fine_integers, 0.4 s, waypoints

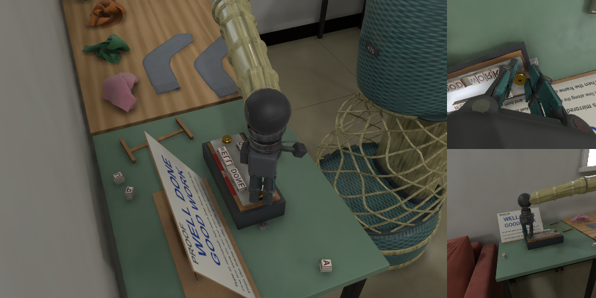R 693 319 88, 0 1 -100, 57 82 1, 25. Camera 973 863 822, -24 -67 -70, -94 35 -2
69257,31947,8783,-9338,-29984,-114,2451

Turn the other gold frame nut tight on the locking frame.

70049,32451,8753,-20895,-23453,-81,1867
